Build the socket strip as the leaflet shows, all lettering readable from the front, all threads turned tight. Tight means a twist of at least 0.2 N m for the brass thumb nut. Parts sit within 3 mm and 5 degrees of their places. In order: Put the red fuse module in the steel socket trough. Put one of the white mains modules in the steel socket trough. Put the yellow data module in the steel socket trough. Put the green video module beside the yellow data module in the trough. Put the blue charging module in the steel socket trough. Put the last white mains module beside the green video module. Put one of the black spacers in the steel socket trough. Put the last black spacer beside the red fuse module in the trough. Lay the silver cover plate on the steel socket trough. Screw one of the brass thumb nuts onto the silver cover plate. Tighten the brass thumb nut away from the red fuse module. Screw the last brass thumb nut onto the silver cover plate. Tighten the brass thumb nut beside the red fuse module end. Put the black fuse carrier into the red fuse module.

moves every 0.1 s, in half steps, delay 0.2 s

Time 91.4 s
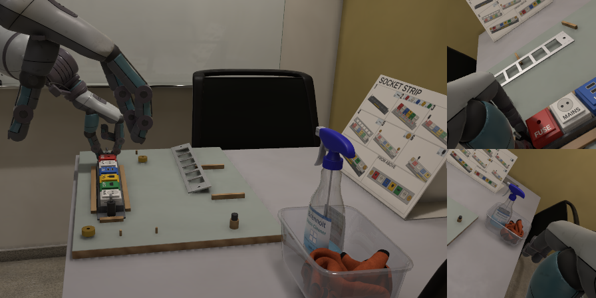C518 R456542399500600501597500524119t521486652i530630654m506630655e396545298 L427608563502600500403502477003t522458653i524426655m509445579e302535618

hold
hold
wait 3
Lt501492498i502509498
L500502500t500497499i500503499
Lt500501500i499500500
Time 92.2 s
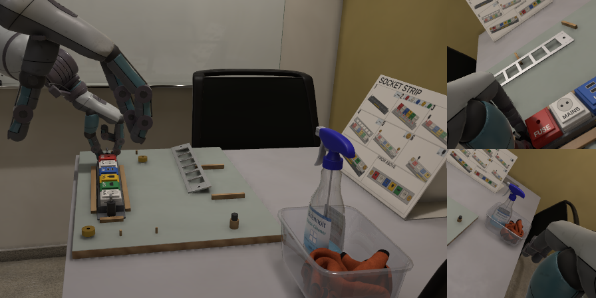C518 R456542399500600501597500524119t521486652i530630654m506630655e396545298 L427608563502600500403502477003t521458653i524426655m509445579e302535618

Li500499500
Lt500501500i500499500
L501500502
L501496502t500503500i499497500
L500492500t500507500i499493500m500500502
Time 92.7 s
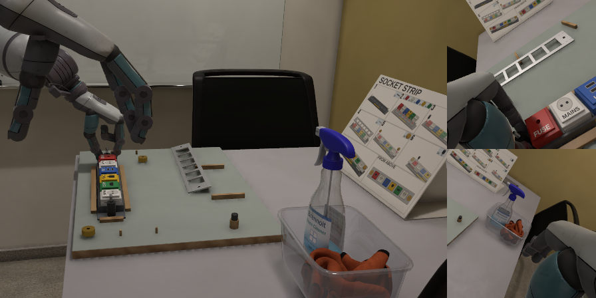C518 R456542399500600501597500524119t521486652i530630654m506630655e396545298 L427608563502600500403502477006t521460653i524424655m509445579e302535618

L499482498t500509500i499491500m500503505
L499470498t500506500m500501508
L499460498m500500505
L499454498m500500504
L499454498m500500503
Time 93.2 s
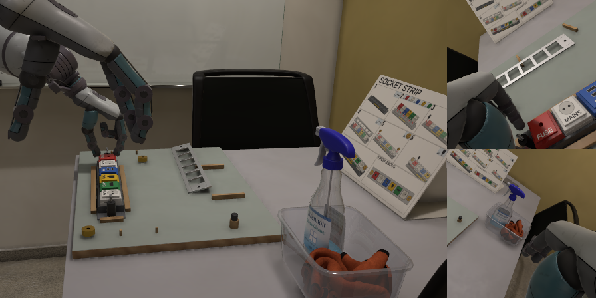C518 R456542400500600501597500524119t521486652i530630654m506630655e396545298 L427604563502600500403502477017t521469653i523416655m509447584e301534618

L500460500
L501474502m500500503
L500492500m500500503
hold
Lm500499502
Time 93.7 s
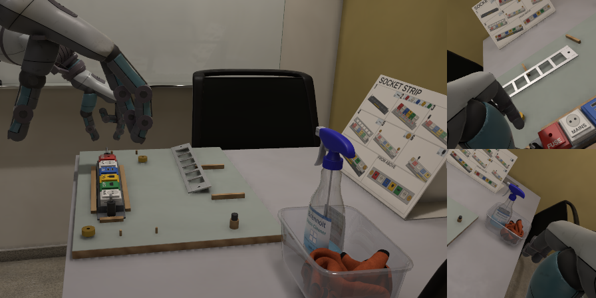C518 R456542399500600501597500524119t521486652i530630654m506630655e396545298 L427594563502600500403502477018t521469653i523415655m509447590e300533618

hold
Lt500505501i500493501m499499506
Lt500518503i502481503m498494528
Lt500532502i505467501m498466553
Lt501537498i509466498m499438554
Lt501527496i506476496m502431532
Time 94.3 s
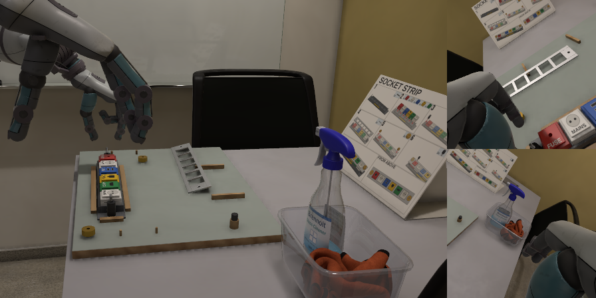C518 R456542399500600501597500524119t521486652i530630654m506630655e396545298 L427594563502600500403502477037t521480655i524401657m507445610e300533618

Li506488497m502460509
Lt500506498m502480500
hold
Lm500495500
hold
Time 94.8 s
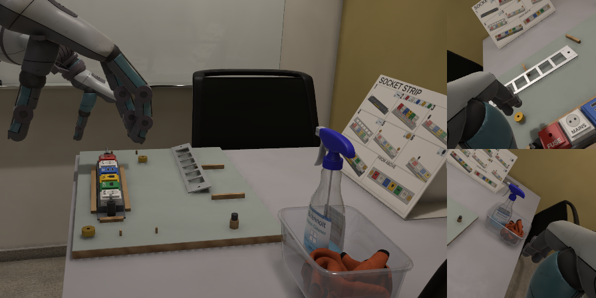C518 R456542399500600501597500524119t521486652i530630654m506630655e396545298 L427594563502600500403502477119t522513652i533371654m509375655e300533618

hold
L517492502t500495501i500501500m500501500
L537486501500500497500t500490502i500504501m500504500
L557488500502502493500t500487502i500507501m500507500e546484499
L571496502504502492500t500488501i500509501m500510500e553484496
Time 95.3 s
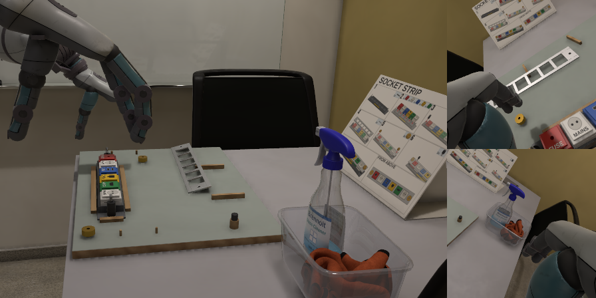C518 R456542400500600501597500524119t521486652i530630654m506630655e396545299 L429593563502600500403502477119t522511652i533371654m509371655e301533618

L583498505502502490500t500488500i500510500m500511500e566484490
L591502504502500490500t500490500i500510500m500511500e572488491
L598500503504500489500t499491500i500510500m500511500e574488489
L598500503503502487500t500490500i500510500m500511500e574490487
L595498503503502487500t500489500i500510500m500511500
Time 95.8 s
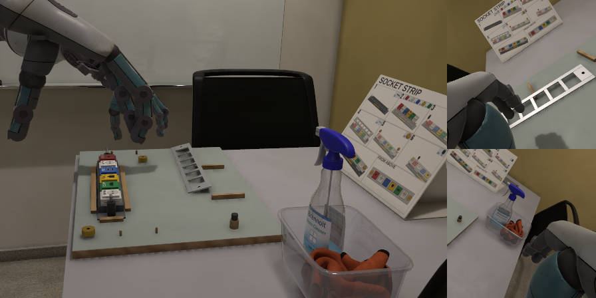C518 R456542400500600500597500524119t521486652i530630654m506630655e396545299 L450592564509600502403509478086t522493654i533386655m509386655e317528616

L591498504503500487500t500491500i500510500m500511500
L582500503503500487500t500492500i500510500m500511500
L571502502502500490500t500493500i500510500m500511500
L554506503502502493500t500499500i500505500m500505500e538500487
L538508503502502493500t500498500i500505500m500504500e530500489
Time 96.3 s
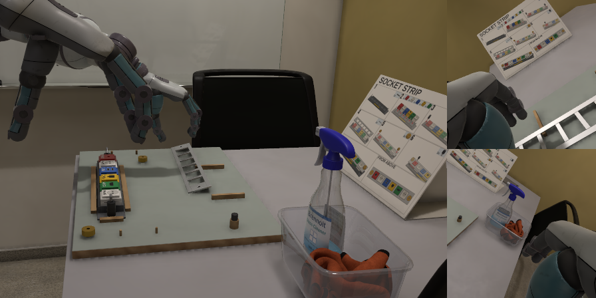C518 R456542399500600500597500524119t521486652i530630654m506630655e396545299 L475592564518598504404519479056t521479654i533402655m509403655e336528612

L520504502t500500499i500502499
Lt500495499i500504499m500503499
Lt500500499i500501500m500501500
L500500500t500497500i500502500m500502500
L500504500t500501500i500499500m500499500
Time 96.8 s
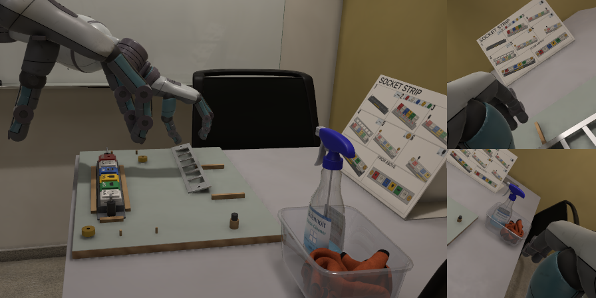C518 R456542400500600501597500524119t521486652i530630654m506630655e396545299 L482593565522598505404522481045t522475653i533409654m509410654e342528610

L500514500m500499500
L500526500
L500538500
L498546501
L500548503500498500500e504512499
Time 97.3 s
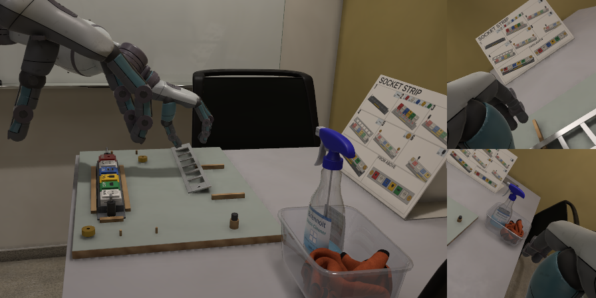C518 R456542399500600501597500524119t521486652i530630654m506630655e396545299 L482598565522597505404522481046t522475653i533408654m509409654e343530610

L501544502
L500534500
L499528498
L500514500
hold
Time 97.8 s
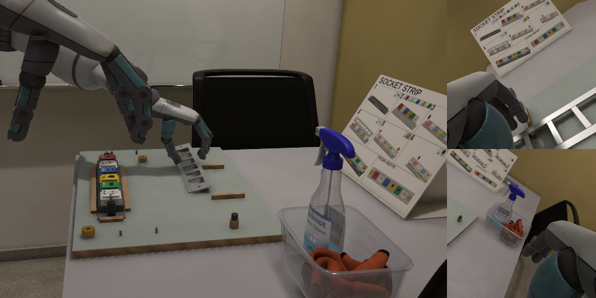C518 R456542399500600501597500524119t521486652i530630654m506630655e395545298 L482608565522597505405522480047t522475653i533408654m509409654e344534609

hold
hold
L500502500
L500504500
L500506500
L500506500
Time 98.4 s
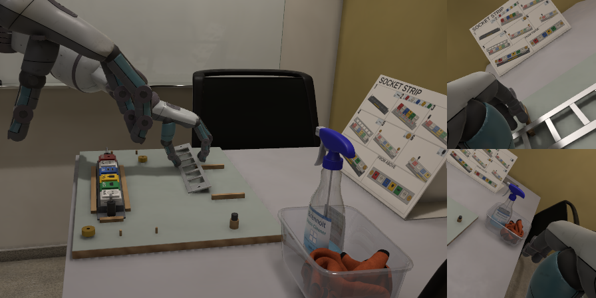C518 R456542399500600501597500524119t521486652i530630654m506630655e395545298 L482609565522597505405522480047t522475653i533408654m509409654e344534609

L500506500
L500506500
hold
L500500500t500500501
hold
hold
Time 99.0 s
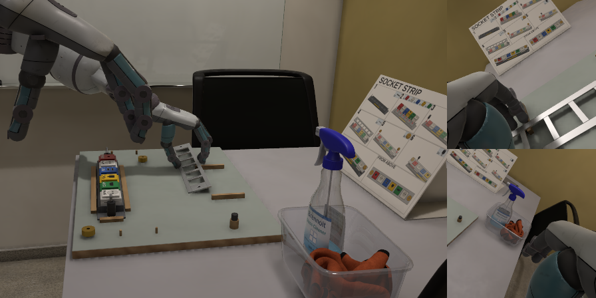C518 R456542399500600501597500524119t521486652i530630654m506630655e395545298 L482610565522598505405522480046t521475653i533408654m509409654e344535609

hold
Lt500501500
hold
Lt500496500i500502500m500503500
Lt500495500i500504500m500505500
L500502500502500499500t500495500
Lt500495500i500504500m500499500
L500502500t500499500i500504500
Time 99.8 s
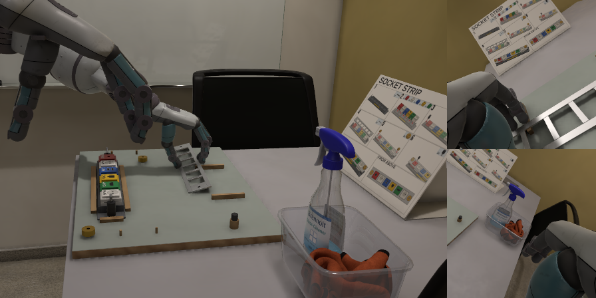C518 R456542399500600501597500524119t521486652i530630654m506630655e395545298 L482610565522598505405522480042t521473654i533410654m509411654e344535609

Li500504500
Li500504500
Li500505500
hold
Li500505500
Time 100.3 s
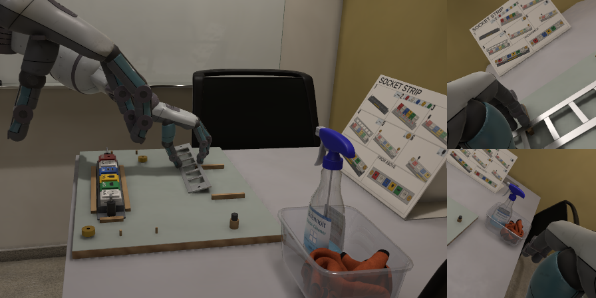C518 R456542399500600501597500524119t521486652i530630654m506630655e395545298 L482610565522597506405523480039t521472654i533415655m509410654e344535609

Lt500496499i500501500m500501500
Lt501491498i500503499m500503499
L500502500t501486497i499505498m500506498
Lt502484497i499507498m500506498
L501502502
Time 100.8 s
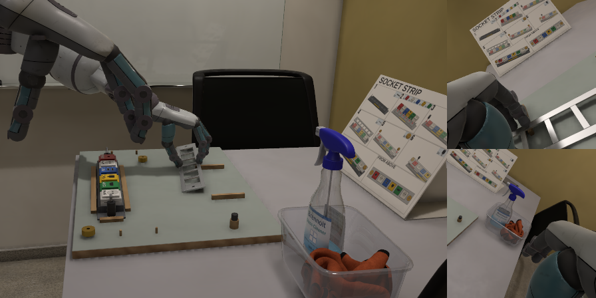C518 R456542399500600501597500524119t521486652i530630654m506630655e395545298 L482609565522597506405523480036t521470653i534417655m509411654e344535609

hold
hold
L500488500
L500474500
L500454500
L495440497
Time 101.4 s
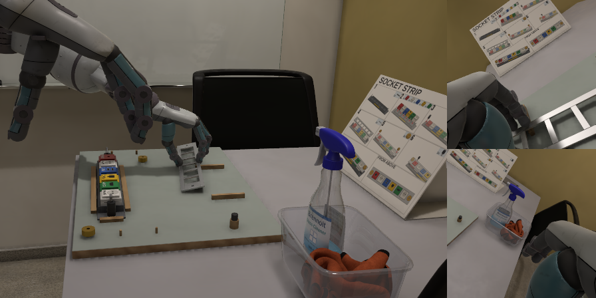C518 R456542400500600501597500524119t521486652i530630654m506630655e395545298 L482608565522597506405523480036t520470653i534417655m509411654e344535609

L485432484e485472504
L470436473500500503500e481466505
L456452458499498506500e481474505
Re500500500 L445470447498496507500e485484504
L439490444498496510500e490492503
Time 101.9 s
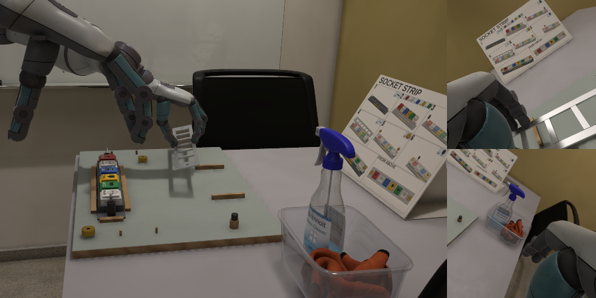C518 R456542400500600501597500524119t521486652i530630654m506630655e395544298 L476592560521598505405521479036t520470653i534417655m509411654e339528610

L439500444499494511500e498490501
Re500498500 L441498442497494513500
L437502441498494514500
L437498441498494514500
L437504441498494514500
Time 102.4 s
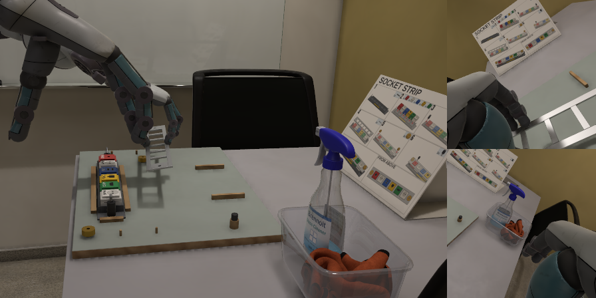C518 R456542400500600501597500524119t521486652i530630654m506630655e396545299 L461590546513599504404514474036t520470653i534417655m509411654e338525611

L441502442497494513500
L439502444497494513500
L442502447497494513500e520488489
L448504452498496510500e517488492
L465516466499498506500e515494493
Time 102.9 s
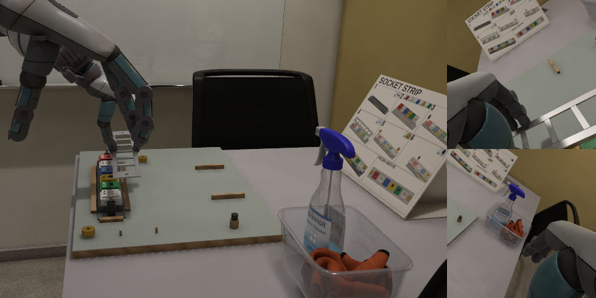C518 R456542400500600501597500524119t521486652i530630654m506630655e395545298 L443591531502600503405503469036t520470653i534417655m509411654e341524610

L479526481e512504496
L492518491e507508499
Le503506500
hold
hold
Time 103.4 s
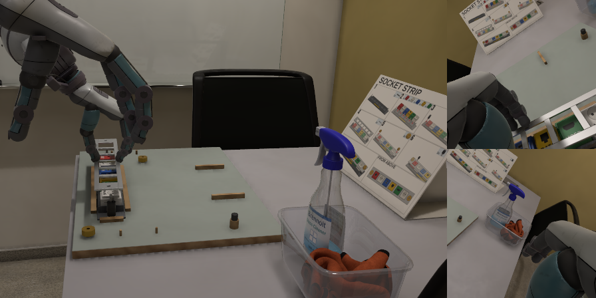C518 R456542400500600501597500524119t521486652i530630654m506630655e395545298 L436595524499600503405500467036t520470653i534417655m509411654e344523608

L503502500
L506504501
L504506499
L502508499
L500510500
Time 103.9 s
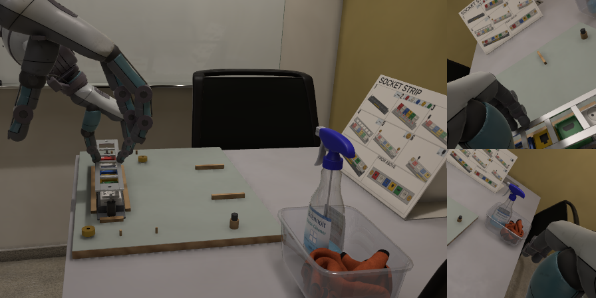C518 R456542400500600501597500524119t521486652i530630654m506630655e395545298 L437595524499600503405500467036t520470653i534417655m509411654e345524608

L500510503
L500510500
L500510500
L500510500
L500510500
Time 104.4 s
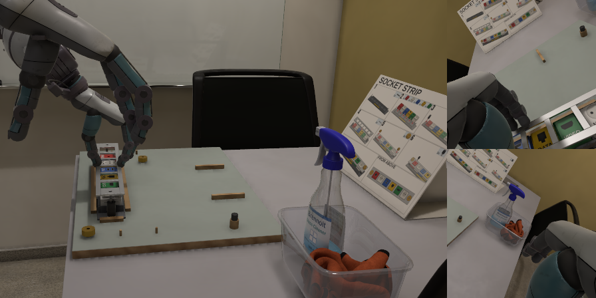C518 R456542400500600501597500524119t521486652i530630654m506630655e395545298 L437598524499600503405500468036t520470653i534417655m509411654e345525608

L500508500
L500508500
L500510500
L500510500e502498499
Re500500500 L500510500
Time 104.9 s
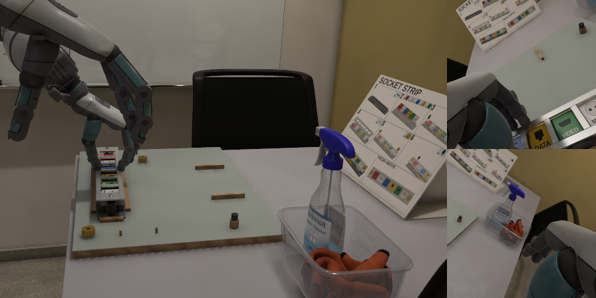C518 R456542399500600501597500524119t521486652i530630654m506630655e395545298 L437601524499600503405500467036t520470653i534417655m509411654e345527608

L500510500
L498510501
R501502502 L500500500
R500504500 L500500500
hold
